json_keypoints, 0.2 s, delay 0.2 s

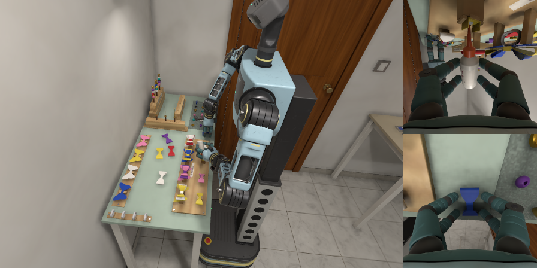R 225 -331 18, 0 0 -100, 10 -99 0, 38, tips 18 -27 131, 19 27 131, -19 27 131, -19 -27 131. L 246 -95 104, 53 -79 -31, 83 55 0, 27, tips 19 21 131, 19 -23 131, -19 -22 131, -19 21 131. Base. Camera 223 795 963, 3 -76 -65, -99 -9 7
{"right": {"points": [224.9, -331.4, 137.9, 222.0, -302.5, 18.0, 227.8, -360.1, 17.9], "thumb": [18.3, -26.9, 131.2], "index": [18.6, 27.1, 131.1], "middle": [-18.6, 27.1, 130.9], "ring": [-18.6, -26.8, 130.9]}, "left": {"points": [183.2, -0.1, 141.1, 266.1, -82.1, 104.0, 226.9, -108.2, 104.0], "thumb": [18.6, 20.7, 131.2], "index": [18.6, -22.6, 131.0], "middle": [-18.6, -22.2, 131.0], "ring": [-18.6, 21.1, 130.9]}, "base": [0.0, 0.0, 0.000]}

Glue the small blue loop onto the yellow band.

{"right": {"points": [224.9, -331.3, 138.1, 222.7, -308.6, 18.1, 227.2, -353.9, 18.0], "thumb": [18.3, -19.8, 131.2], "index": [18.6, 20.3, 131.1], "middle": [-18.6, 20.9, 130.9], "ring": [-18.6, -20.6, 130.9]}, "left": {"points": [183.3, -0.2, 141.1, 260.1, -86.2, 104.0, 233.1, -104.2, 104.0], "thumb": [18.6, 16.6, 130.2], "index": [19.6, -14.7, 129.0], "middle": [-18.6, -15.7, 129.5], "ring": [-18.6, 14.2, 129.0]}}
